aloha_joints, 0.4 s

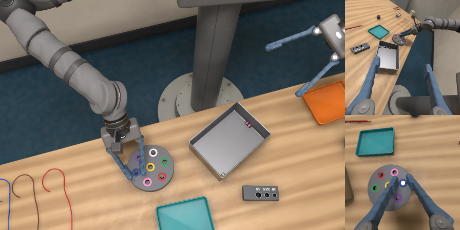R joints 71 72 -90 119 -144 57 31, 555 -325 40, 57 15 -81, 24 -97 -1, 23. L joints 27 44 -10 143 -120 92 -15, 381 89 243, 25 -81 -53, -86 -44 26, 124. Camera 783 -224 937, -40 2 -92, 9 100 -2
[0.467, 0.773, -0.182, 2.496, -2.097, 1.612, -0.269, 1.00, 1.248, 1.265, -1.572, 2.070, -2.515, 0.990, 0.539, 0.18]

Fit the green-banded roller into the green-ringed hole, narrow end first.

[0.468, 0.773, -0.183, 2.496, -2.097, 1.612, -0.268, 1.00, 1.281, 1.264, -1.619, 2.065, -2.514, 0.965, 0.541, 0.05]
